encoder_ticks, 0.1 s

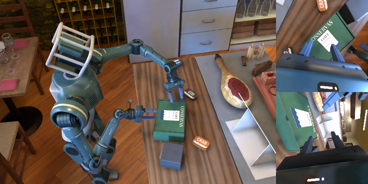R joints 13 14 -56 123 -34 -63 -38, 447 16 1041, 93 27 -25, 26 0 97, 60. L joints 82 38 -82 83 89 -71 -13, 575 145 1050, 21 -32 -93, -83 -56 1, 60. Torso joints 489. Base. Camera 591 -1075 2381, -14 68 -72, 99 14 -7
2200,2202,1412,3448,1665,1326,1621,60,2985,2484,1112,2993,3059,1246,1902,60,489,0,0,2048

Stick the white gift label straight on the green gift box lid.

done
